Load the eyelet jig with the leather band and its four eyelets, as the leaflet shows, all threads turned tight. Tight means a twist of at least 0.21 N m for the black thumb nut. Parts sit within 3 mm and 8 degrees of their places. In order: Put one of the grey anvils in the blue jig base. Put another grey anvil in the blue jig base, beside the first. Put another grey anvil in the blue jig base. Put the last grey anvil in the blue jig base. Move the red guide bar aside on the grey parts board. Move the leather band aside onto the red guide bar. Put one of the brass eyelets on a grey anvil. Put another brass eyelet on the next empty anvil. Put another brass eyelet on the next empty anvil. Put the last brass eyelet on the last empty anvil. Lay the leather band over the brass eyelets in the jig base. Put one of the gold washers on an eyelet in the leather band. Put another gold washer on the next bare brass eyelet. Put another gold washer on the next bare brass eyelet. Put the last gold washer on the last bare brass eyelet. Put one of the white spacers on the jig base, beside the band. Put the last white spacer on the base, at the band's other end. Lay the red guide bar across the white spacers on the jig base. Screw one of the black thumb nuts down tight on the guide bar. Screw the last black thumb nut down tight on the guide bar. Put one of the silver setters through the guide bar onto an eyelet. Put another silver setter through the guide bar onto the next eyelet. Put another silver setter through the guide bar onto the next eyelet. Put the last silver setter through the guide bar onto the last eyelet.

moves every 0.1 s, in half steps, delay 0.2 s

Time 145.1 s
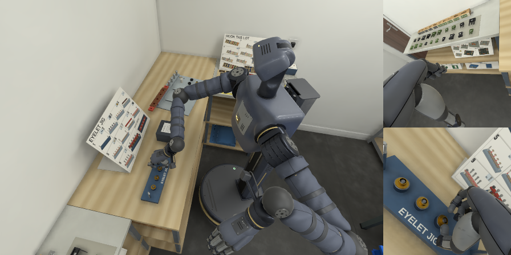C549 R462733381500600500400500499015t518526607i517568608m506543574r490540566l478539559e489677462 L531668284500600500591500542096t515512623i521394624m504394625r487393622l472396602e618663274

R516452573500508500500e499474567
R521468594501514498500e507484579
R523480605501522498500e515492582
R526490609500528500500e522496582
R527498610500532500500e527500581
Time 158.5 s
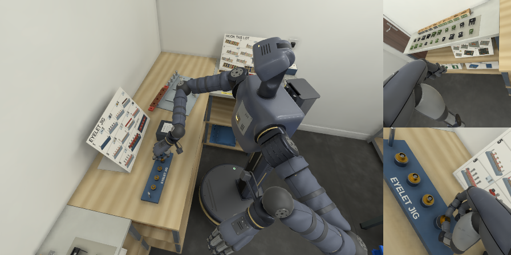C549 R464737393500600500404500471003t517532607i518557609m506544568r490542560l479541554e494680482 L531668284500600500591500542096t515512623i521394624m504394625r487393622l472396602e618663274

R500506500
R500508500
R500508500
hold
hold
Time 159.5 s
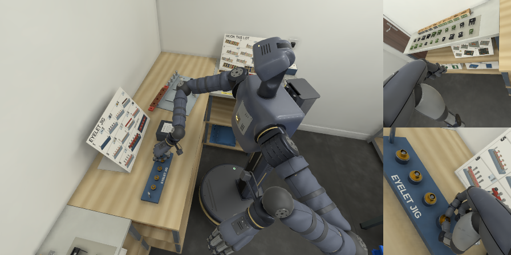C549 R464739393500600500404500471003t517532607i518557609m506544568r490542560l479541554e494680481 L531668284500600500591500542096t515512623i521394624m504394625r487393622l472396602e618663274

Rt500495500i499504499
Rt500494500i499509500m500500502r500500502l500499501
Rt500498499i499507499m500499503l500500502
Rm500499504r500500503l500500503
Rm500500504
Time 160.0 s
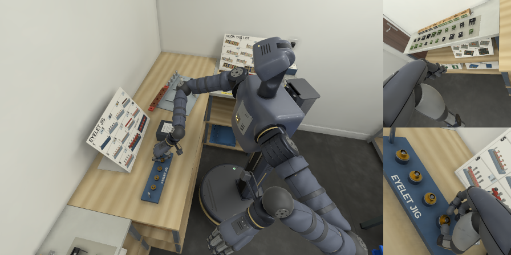C549 R464739393500600500404500471014t517526607i517566608m506544569r490542561l479540555e494680481 L531668284500600500591500542096t515512623i521394624m504394625r487393622l472396602e618663274

Rr500500502
Rm500500502r500500502l500500502
Rm500500501
Rm500500501r500499501
Rr500499501l500499501
hold
R500496500
R500486500l501500500
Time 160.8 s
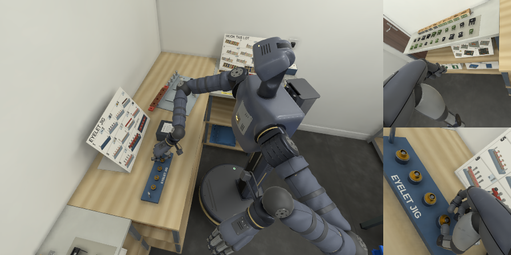C549 R464739393500600500404500471013t517527606i517567608m506543574r490541565l478539559e494680481 L531668284500600500591500542096t515512623i521394624m504394625r487393622l472396602e618663274

R499474502
R501462503
R502452501
R500444500
R501438498e487466498
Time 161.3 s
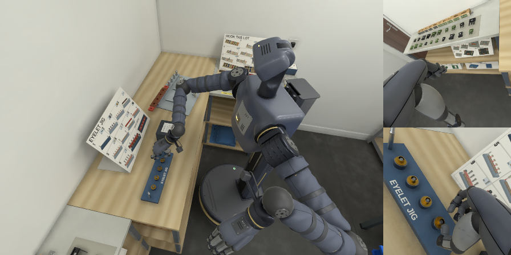C549 R464729393500600500404500471013t517527606i517567608m506543574r490541566l479539559e493677482 L531668284500600500591500542096t515512623i521394624m504394625r487393622l472396602e618663274

R500440500e487462498
R500446500e491472499
R500462500e494480498
R500482500e497492498
hold
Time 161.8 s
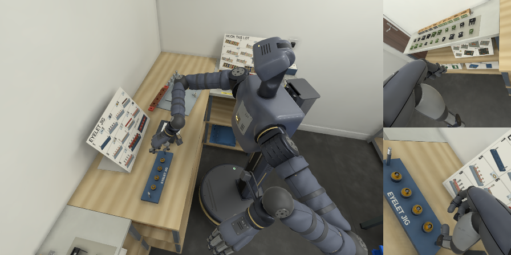C549 R464717393500600500404499471013t517527606i517567608m506543574r490541566l479539559e490670482 L531668284500600500591500542096t515512623i521394624m504394625r487393622l472396602e618663274

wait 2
Rt500500501i500501502
Rt501494509i498508511
Rt500480517i497523517
Rt499469516i498531513
Rt498469508i500525505
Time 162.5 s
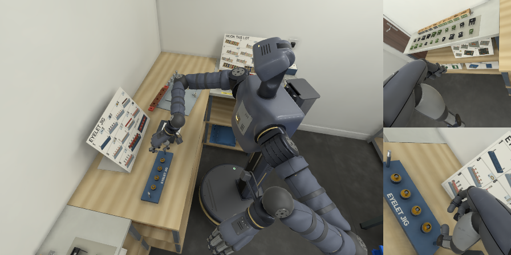C549 R464716393500600500404500471019t518524612i516572616m506543574r490541566l479539559e490670482 L531668284500600500591500542096t515512623i521394624m504394625r487393622l472396602e618663274

Rt498479500
Ri501507499
hold
hold
R499486509t500506501i500498501
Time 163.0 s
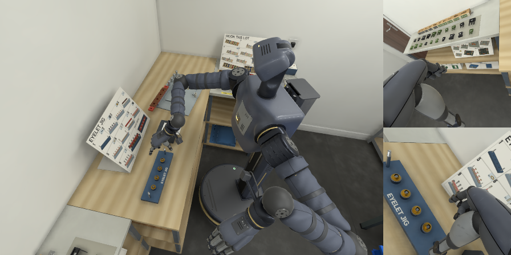C549 R464716393500600500404500471071t515488623i515605624m506543574r490541566l479539559e490670482 L531668284500600500591500542096t515512623i521394624m504394625r487393622l472396602e618663274

R498476521t500516501i500490501
R494480544500502500500t500516501i500488501
R490492568t500513500i500487500
R487498588500506500500t500513500i500489500
R486500599500510500500t499507500i499488500e540486584
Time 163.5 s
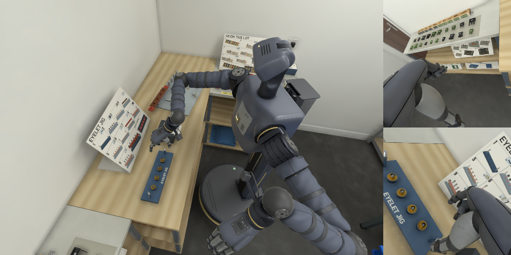C549 R463713400500600500404500472050t516503624i515593625m506543574r490541566l479539559e493668491 L531668284500600500591500542096t515512623i521394624m504394625r487393622l472396602e618663274

R486500606501514498500t500507500i500495500e546482586
R487500609501516498500i500495500e551480582
R486500611500518500500
R486498611500518500500t500506500i500493500m500500497r500500498l500500498
R486500611500516500500t499500500i500498500m499500500r500500501l500499500
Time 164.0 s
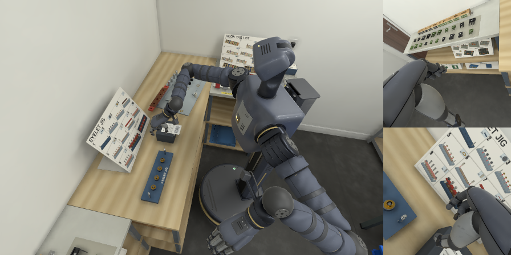C549 R459713427500600500401500483033t515514624i515581625m506543574r490541566l479539559e505664513 L531668284500600500591500542096t515512623i521394624m504394625r487393622l472396602e618663274

R486500611500516500500t500505500i500494500m500500499r500500499l500500499
R486500611500516500500t500498500i500502500m500500502r500500501l500500501
R486500611500516500500r500500501
R485500613500516500500
R485500613501518498500
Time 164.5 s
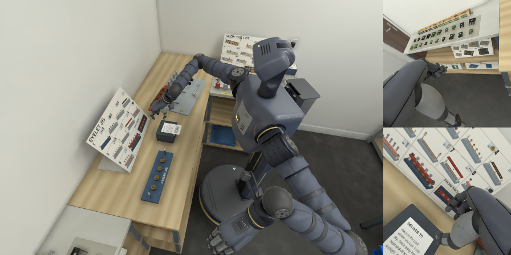C549 R455713457500600500400500498028t515517624i515576626m506543574r490540565l479539559e523659529 L531668284500600500591500542096t515512623i521394624m504394625r487393622l472396602e618663274

R486500611501518498500
R486500611502516501500
R486500611502516501500
R486500611500516500500
R486502611500518500500
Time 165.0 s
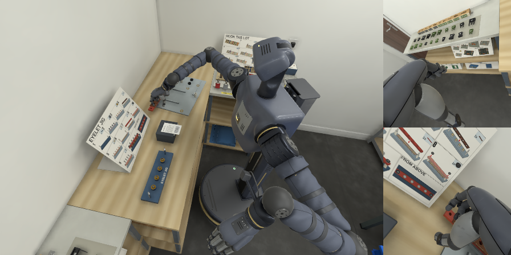C549 R451713487500600500401500514031t515515624i515579625m506544574r490540566l479539559e538653537 L531668284500600500591500542096t515512623i521394624m504394625r487393622l472396602e618663274

R486506611500518500500
R486512604500514500500
R486518596502512501500
R489528581502510501500
R494536563
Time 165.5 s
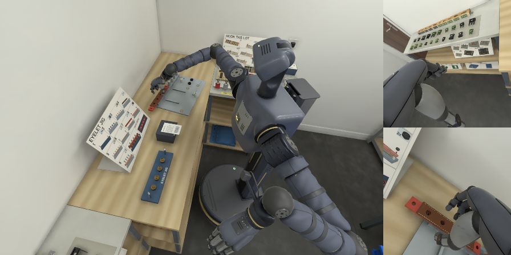C549 R447715516501600500404501528031t515515624i515579625m506544575r490540566l479539559e545650539 L531668284500600500591500542096t515512623i521394624m504394625r487393622l472396602e618663274

R495538540500504500500
R498536521
R498522506
R500508500
hold
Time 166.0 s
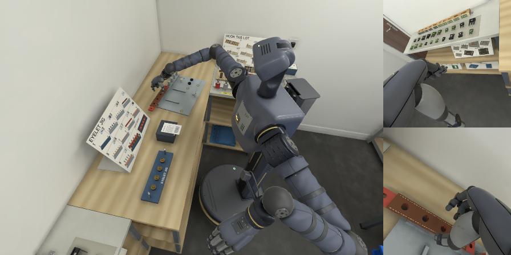C549 R446724529501600500405501532031t515515624i515579625m506544575r490540566l479539559e544652539 L531668284500600500591500542096t515512623i521394624m504394625r487393622l472396602e618663274

hold
R499516502502498501500
R499534502
R499542502500498500500
R499542502
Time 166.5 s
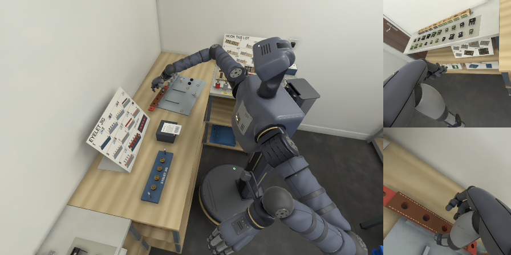C549 R446728529500600500405500531031t515515624i515579625m506544575r490540566l479539559e543652539 L531668284500600500591500542096t515512623i521394624m504394625r487393622l472396602e618663274

R500534500500498500500
R501524498
R500512500
hold
hold
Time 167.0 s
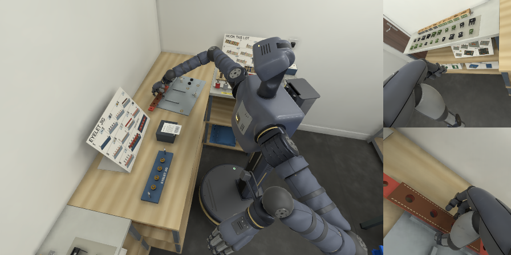C549 R445735529501600500405500530031t515515624i515579625m506544575r490540566l479539559e541655538 L531668284500600500591500542096t515512623i521394624m504394625r487393622l472396602e618663274

hold
Rt500505500i500495500
hold
Rt500505500i500495500
Rt500504500i500495500
Rt500499500i500498500
